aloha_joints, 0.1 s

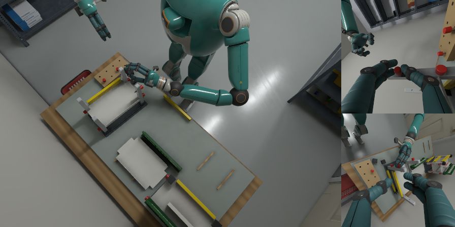R joints 144 69 -119 95 -21 59 138, 468 -90 316, 4 60 -80, 28 76 59, 23, tips 0 -21 145, 12 20 147, -12 20 147. L joints 38 51 -42 115 -159 -11 -160, 474 20 175, 44 -86 25, 35 -9 -93, 8, tips 0 14 145, 12 -9 146, -12 -13 147. Torso joints 472. Base. Camera 736 526 1092, -25 -23 -94, -70 72 1
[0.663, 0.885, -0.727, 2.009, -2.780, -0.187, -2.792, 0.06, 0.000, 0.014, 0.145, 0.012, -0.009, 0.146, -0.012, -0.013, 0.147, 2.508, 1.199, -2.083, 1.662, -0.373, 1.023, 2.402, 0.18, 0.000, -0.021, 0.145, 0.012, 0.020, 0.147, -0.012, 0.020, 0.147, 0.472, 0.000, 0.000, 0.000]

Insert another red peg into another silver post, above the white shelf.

[0.677, 0.885, -0.733, 1.991, -2.778, -0.195, -2.787, 0.00, 0.000, 0.008, 0.143, 0.012, -0.007, 0.145, -0.012, -0.008, 0.145, 2.508, 1.199, -2.082, 1.662, -0.373, 1.023, 2.402, 0.19, 0.000, -0.021, 0.145, 0.012, 0.020, 0.147, -0.012, 0.020, 0.147, 0.472, 0.000, 0.000, 0.000]
